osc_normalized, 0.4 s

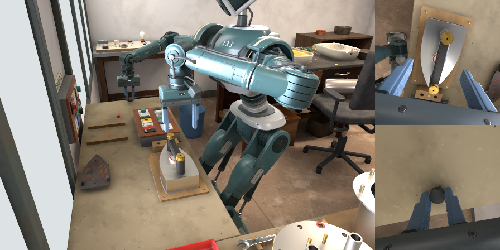R 421 -429 27, 2 -1 -100, 99 -10 2, 23. L 399 297 195, 0 0 -100, 99 -11 0, 75. Base. Camera 649 979 560, -33 -83 -45, -93 37 0

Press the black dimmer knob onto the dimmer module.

[-0.104, 0.391, 0.303, 0.000, 0.000, 0.000, 0.73, 0.000, 0.000, 0.000, 0.000, 0.000, 0.000, -0.36, 0.000, 0.000, 0.000]
